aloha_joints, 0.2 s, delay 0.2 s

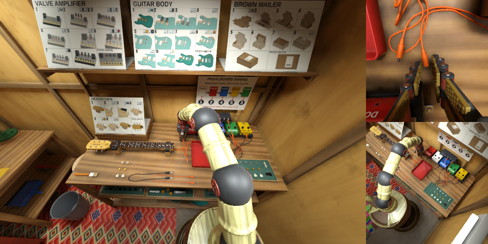R joints -9 40 28 66 0 46 17, 722 110 20, 0 0 -100, 14 99 0, 20. Torso joints 246. Base. Camera 62 184 900, 70 -8 -71, -11 -99 0
[-0.157, 0.696, 0.483, 1.151, -0.002, 0.807, 0.303, 0.15, 0.246, 0.000, 0.000, 0.000]

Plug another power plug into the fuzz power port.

[-0.148, 0.629, 0.480, 1.192, -0.005, 0.834, 0.358, 0.15, 0.246, 0.000, 0.000, 0.000]
